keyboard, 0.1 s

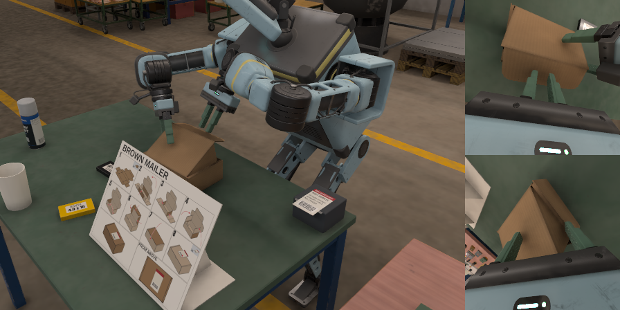R -200 629 1188, 13 91 -39, -28 41 87, 86. L -80 584 1188, -45 87 -22, -72 -20 67, 21. Base. Camera 727, 0 50 87, 100 0 0

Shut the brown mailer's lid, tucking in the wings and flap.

L> a1 f8 s1
